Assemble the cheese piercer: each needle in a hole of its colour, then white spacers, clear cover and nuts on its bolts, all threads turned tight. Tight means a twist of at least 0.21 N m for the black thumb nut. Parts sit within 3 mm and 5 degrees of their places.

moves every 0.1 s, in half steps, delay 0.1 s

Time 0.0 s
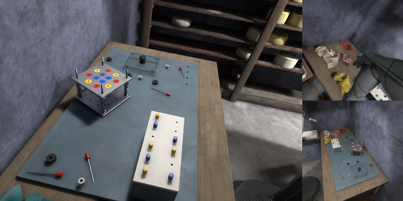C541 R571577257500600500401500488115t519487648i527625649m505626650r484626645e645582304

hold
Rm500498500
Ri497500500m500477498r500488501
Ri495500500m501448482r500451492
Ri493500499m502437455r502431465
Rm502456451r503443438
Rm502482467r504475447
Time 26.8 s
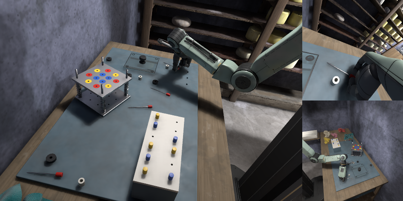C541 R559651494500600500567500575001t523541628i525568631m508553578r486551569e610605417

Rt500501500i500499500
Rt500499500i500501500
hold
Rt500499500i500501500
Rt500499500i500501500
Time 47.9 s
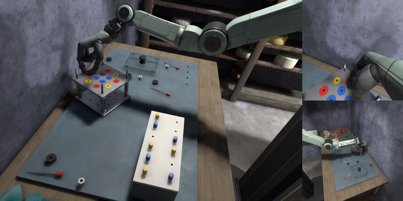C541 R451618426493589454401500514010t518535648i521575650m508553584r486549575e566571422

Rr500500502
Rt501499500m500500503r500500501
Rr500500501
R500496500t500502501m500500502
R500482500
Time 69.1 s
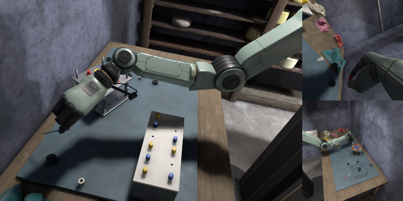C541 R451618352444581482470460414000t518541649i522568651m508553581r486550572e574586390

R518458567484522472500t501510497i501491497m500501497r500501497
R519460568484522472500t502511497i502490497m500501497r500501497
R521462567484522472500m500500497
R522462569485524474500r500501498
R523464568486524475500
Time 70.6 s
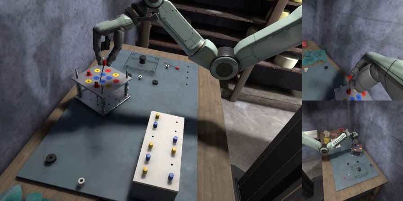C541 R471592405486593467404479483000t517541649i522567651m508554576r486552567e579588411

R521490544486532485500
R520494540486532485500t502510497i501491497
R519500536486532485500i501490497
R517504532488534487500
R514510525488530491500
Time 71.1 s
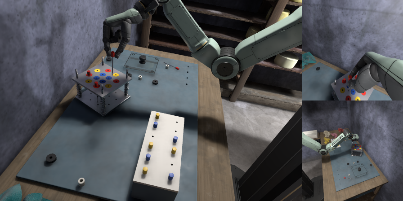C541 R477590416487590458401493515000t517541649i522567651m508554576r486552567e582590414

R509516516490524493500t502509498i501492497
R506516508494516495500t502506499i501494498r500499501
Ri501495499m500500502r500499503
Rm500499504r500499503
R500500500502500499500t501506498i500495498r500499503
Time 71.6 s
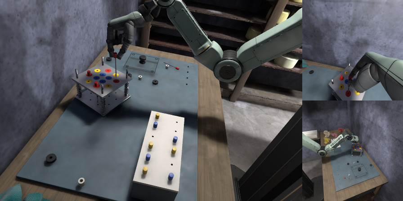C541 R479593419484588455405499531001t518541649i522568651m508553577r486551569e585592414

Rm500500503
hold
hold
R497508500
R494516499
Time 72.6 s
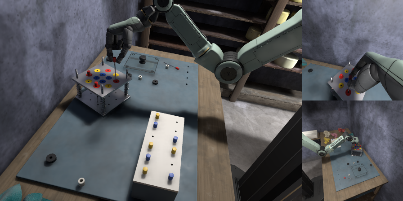C541 R478598419485588455405499531001t518541649i522568651m508553581r486550572e586593413

R500504500
hold
hold
R500492500t500507498i501493498
R500484500t500508498i501492498m500500499
R500478500t501506499i501494499
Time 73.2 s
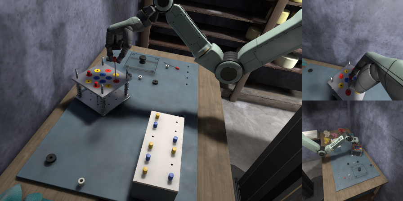C541 R478597419485588455405499531000t517541649i522568651m508553581r486550572e586593413

R500478500
R500486500m500500501
Rr500500501
hold
hold
R500508497
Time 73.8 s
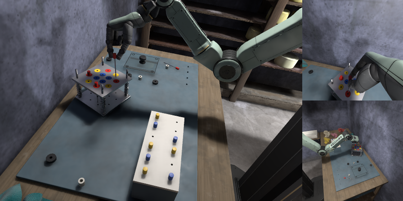C541 R478594419485588455405499531001t517541649i522568651m508553581r486550572e585592414

R500514497
R500518497
R500518500
R500512500
R500506500
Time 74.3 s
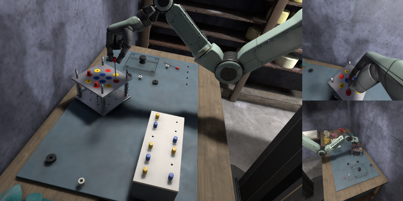C541 R478598419485588455405500531001t517541649i522568651m508553581r486550572e586593413

R500504500
R500504500
hold
hold
hold
R503516500500500503500
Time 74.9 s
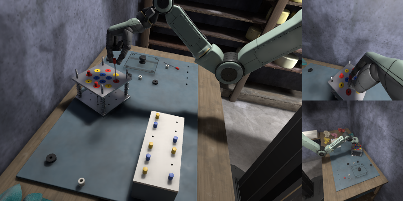C541 R478599419485588455405499531001t517541649i522568651m508553581r486550572e587594413

R506530501
R506540501498500504500
R504542502499500506500
R506544501499500506500
R504542499
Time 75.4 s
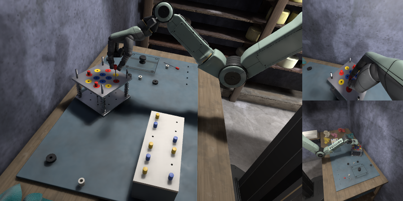C541 R479607419482587455405497531001t517541649i522568651m508553581r486550572e592597412

R503542500500502503500
R501536502
R500528500
R500518500
R500508500
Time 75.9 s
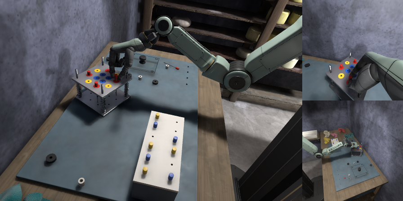C541 R480617419480587454405495532001t517541649i522568651m508553581r486550572e596600410

hold
Ri501493497
Rt501507498m500500499r500500499
Rt501506498i501494498
Rt500502500i500498500
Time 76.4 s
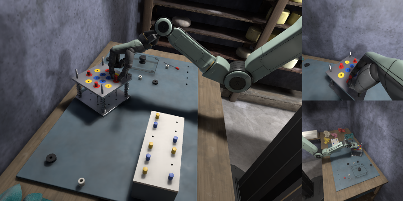C541 R480618419480587454405495532000t518541649i522567650m508553581r486550572e597601410

Rt500499500i500500501m500500501r500500501
Ri500501500m500500501
Rt500498500
Ri500501499
Rt500496500i500503499
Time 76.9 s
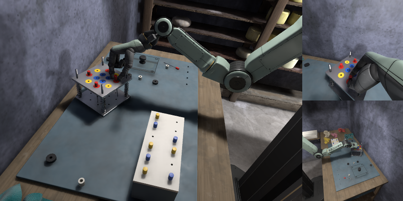C541 R480618419480587454405495532002t518540649i522569651m508553581r486550573e597601410

Rt500492500i499508499m500500502r500499502
Rt501491500r500499504
Ri499504500m500500503r500499505
Rm500500503r500499504
Rt500497500i500499500
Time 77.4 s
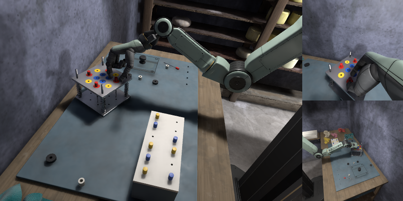C541 R480618419480587454405495532013t520533648i521577650m508553584r486549577e597601410

Rt500498500m500500503r500500502
hold
R500496500t500500501m500500502
R500482500t499500501m500500502
R501466502501498502500t500502500
R507454510507492502500t500504500
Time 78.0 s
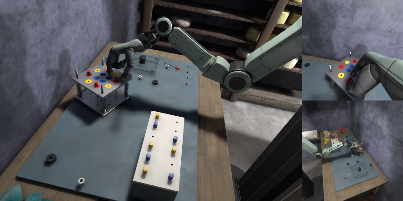C541 R480617419480587454405495532014t520531649i521576650m508553588r486549580e596600410

R516452521512488503500t500504500
R528460537516482505500t500504500
R541472552522476506500
R552484566523476508500
R559494571524476509500
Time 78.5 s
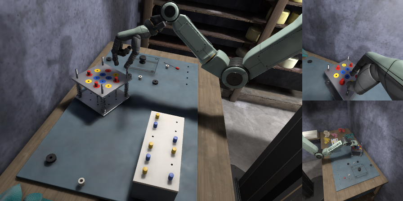C541 R486606427482592464402487517009t520536649i521576650m508553589r486549580e595599414

R565504573524476509500
R567508572524476509500
R569512571526476511500
R570514570526476511500
R572518569524478512500
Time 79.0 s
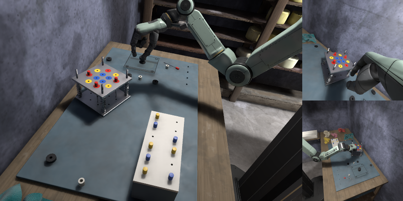C541 R503607448477596483404476490008t520537649i521576650m508553589r486549580e605602421

R571518567525480514500
R571520561527480512500
R571518557527480512500
R569518555528482514500
R567518552528482514500
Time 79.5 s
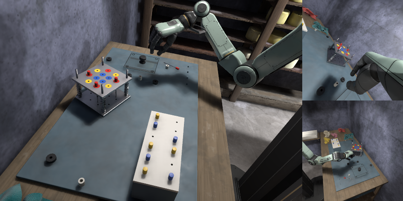C541 R523612467466594501412469464008t520537649i521576650m508553589r486549580e617605424

R566518548528484514500
R564518545530484513500
R560518540530486513500
R558518537530486513500
R555518534531486514500
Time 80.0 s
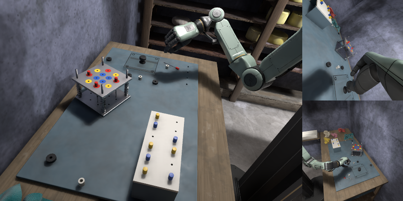C541 R540616482451585520424469443008t520537649i521576650m508553589r486549580e627608422

R553518530531488514500
R549518526531490514500
R546522521531490514500
R540524517531490514500
R534528515530492513500
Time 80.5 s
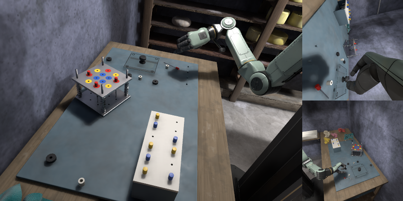C541 R554621491436568536436478427008t520537649i521576650m508553589r486549580e635610418

R523530510527494510500
R512530503520496507500
R506516501
R502506499503500500500
hold
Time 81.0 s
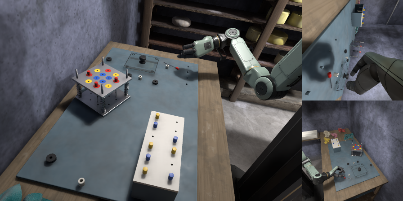C541 R559627493428553545441488420008t520537649i521576650m508553589r486549580e638612413

R500500500
R500502500t500498500i500502500
R500516500t500497500
R500532500500498500500
R500542503500496500500
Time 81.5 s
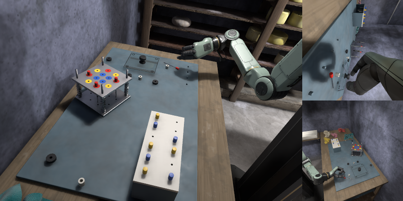C541 R559630493428553545442489420011t520535649i521577650m508553589r486549580e638612412

R501546504500496500500
R500548503500496500500
R498548501500496500500
R500542500
R501534502
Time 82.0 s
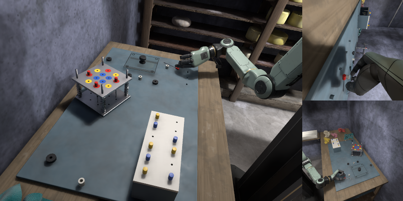C541 R559643494426552542445488417012t520534649i521578650m508553589r486549580e638611414

R500526500
R500518500
R500510500
hold
hold
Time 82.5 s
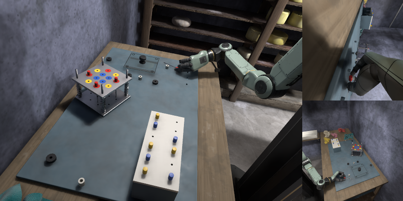C541 R559647494426552542445489417011t516535648i521578650m508553589r486549580e638611414

Rt504502500i500499500
Rt503505500i500496500
Ri500496500
Rt503505500i500495500
Rt503506500i500495500
Ri500495500
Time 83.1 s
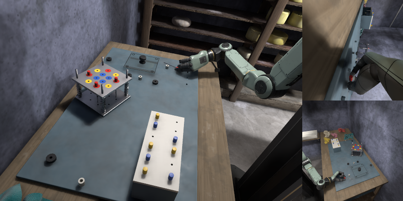C541 R559648494426552543445489418006t516537649i521573650m508553589r486549580e638611414

Rt504506500i501495500
Rt504507500i501494500
Rt503507500i501493500
Rt503505498i501496498
Rt503508497i501492496m500499497r500500497
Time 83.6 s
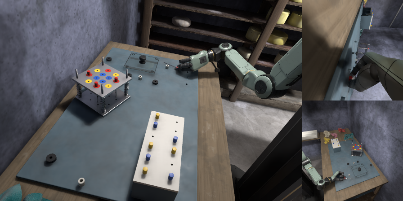C541 R559647494426552542445489417001t516541650i521569652m508553589r486549580e638611414

Rt504511496i502490495m500500496r500500496
R500500500m500500496
R500486500m500500496r500500497
R500468500499500498500t503509498m500500496r500500497
R496458498497502500500t502507498i501493498m500500496r500500497
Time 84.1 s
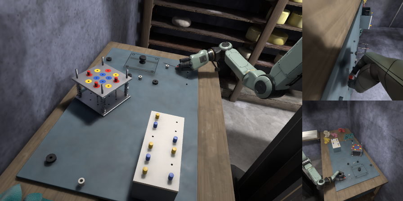C541 R559645494426553542445489417000t518542649i522568650m508553584r486549575e638611414

R492456493493506500500t501504499i500495499m500500496r500501497
R482456489484512499500t501505499m500500498
R470454483476518498500
R459454476473520498500m500500501
R455458474475522496500r500500501
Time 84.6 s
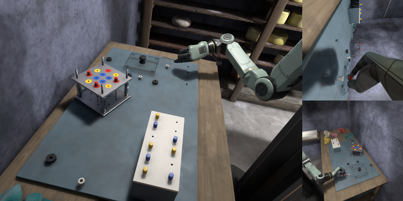C541 R554633491432560542436478427000t518541649i522568650m508553580r486550571e637612412

R453460470475522496500m500500501
R452460469474520499500t501507498i501493498
R450462470474520499500t501508498m500500499r500501499
R447464470474520499500t501507498
R446466468476520498500t501506498i501495498r500500499
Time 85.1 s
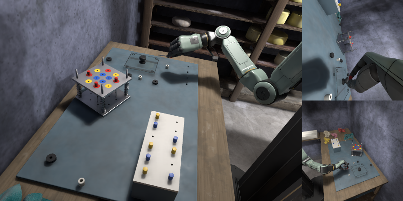C541 R541623482443573538421466448000t517541649i522568650m508553580r486550572e636612408

R446468468476520498500t501507498i501494498
R447468470476520498500t501508498i501493498
R447468470477518500500t501509498i501492498m500500499r500501499
R446468468477518500500i501491497m500501498r500501498
R446470468476520498500t502510497i502490497m500501497r500501497
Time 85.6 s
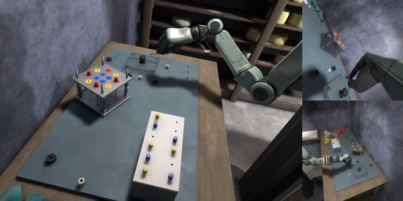C541 R526614473452582530413459473000t517542649i522568650m508553579r486551571e631612408

R446472468476520498500
R445470466476518498500m500500498
R445470466476520498500
R443472468476520498500
R439472466474520499500
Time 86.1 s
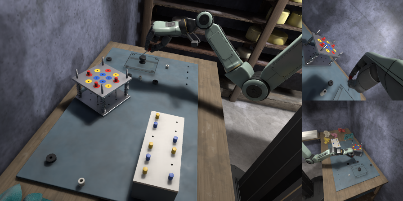C541 R511607464459589519409459500000t517542649i522568650m508554576r486551568e622610410

R438472464473522498500
R438472464473524498500
R437472463472524496500
R437474463470524497500
R438474464472524499500
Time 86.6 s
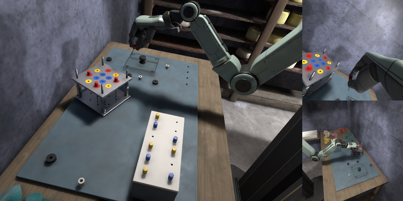C541 R494599453465594502411466531000t517542649i522568650m508554576r486551568e607605412

R439476466472524499500
R442478466470524497500
R446482468472522496500
R448486471472522496500
R452490473470524497500
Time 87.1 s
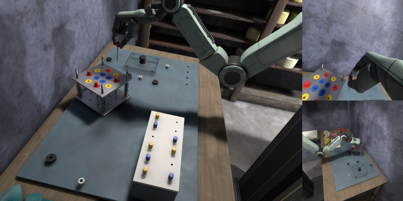C541 R478594442467593484420481557000t517542649i522568650m508554576r486551568e591597412

R460494477472524499500
R471500484476522498500
R483504490480518497500
R491504494489510498500t502508498i501492497
Rt501506499i500494498m500500501
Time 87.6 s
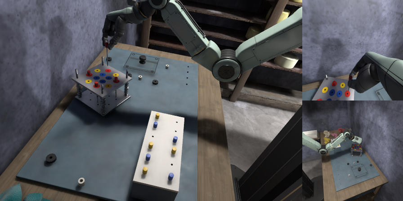C541 R469593437464588469433499574000t517542649i522568650m508554576r486551568e582591412

Rt501505499i500495499m500499503r500499502
Rm500499504r500499503
Rr500499503
Ri501495498m500500502r500499502
hold
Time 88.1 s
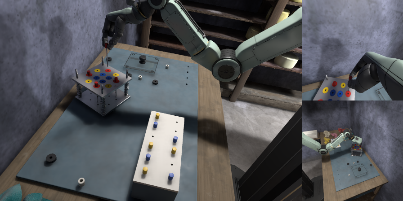C541 R469593437464588469434499575000t517541649i522568651m508553580r486550571e582591412

R500508497
R500514497
R500518497
R500518500
R500512500
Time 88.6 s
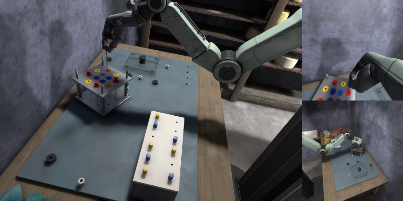C541 R469596436465588469433499575000t517541649i522568650m508553581r486549572e583592411

R500506500498500501500
R500504500
R500504500
R500504500
Rm500500501r500500501
Rt502507498i501494498
Rt502508498i501493498m500500499r500501499
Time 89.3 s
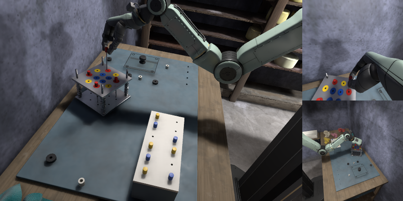C541 R469598436464588469433499575000t517541649i522568650m508553581r486549572e584592411

R500502500t501509498i501491498m500500497r500501498
R502494499t501510497i501490497m500500496r500501497
R502484499r500501497
R499478498t502509498i502492497m500501498
R498478501t502506498i501495498
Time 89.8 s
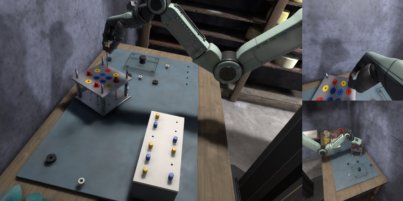C541 R469596436464588469434500575000t517541649i522567650m508553578r486551569e583592411

R500486500t502505499i501496499m500500502r500499502
Rm500499503r500499503
Rm500499503r500499503
Rm500499502
R500502500
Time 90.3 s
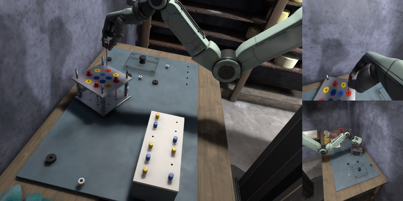C541 R469593436464588469433499575000t517541649i522568651m508553580r486550571e582591412

R503508500
R506514501
R504516499
R502516499
R500512500
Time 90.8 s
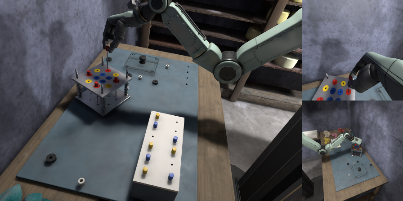C541 R470596436464588469433499575000t517541649i522568651m508552581r486550572e584592411

R500508500
R500504500
R500504500
hold
hold
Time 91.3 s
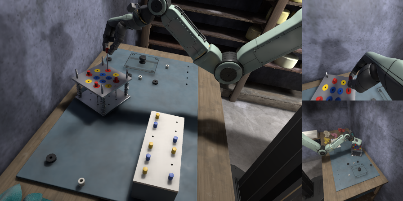C541 R470598436464588469433499575000t517541649i522568651m508552581r486550572e584593411

hold
R502520499
R502540499
R500550500i500494498m500500501r500500501
R497550500
R500554500502500499500
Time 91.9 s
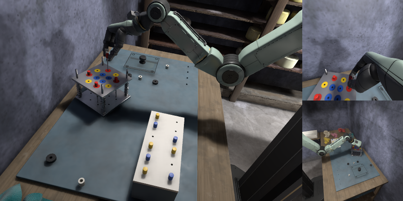C541 R470606436464588469433500575000t517541649i522568651m508552581r486550572e587595410

R500552500i501495498
R500540500
R502528499
R500514500
hold
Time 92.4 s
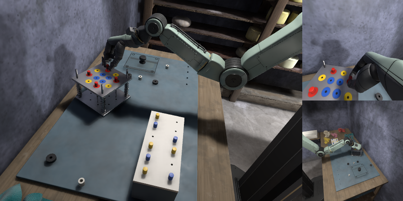C541 R470618436465588469433500574000t517541649i522568650m508552582r486550573e591597409

hold
Rt500505499i501496499
Rt500502500i500499500
Rt500499500i500501500
hold
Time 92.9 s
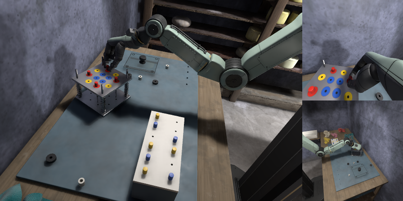C541 R470618436465588469433499575001t518541649i522569650m508552582r486550573e591597409

Rt500499500i500501500
Rt500498500i500501500
Rt500496500i500503500
Rt500494500i499505500m500500502r500499502
Rt501495500i499505500m500499504r500499504
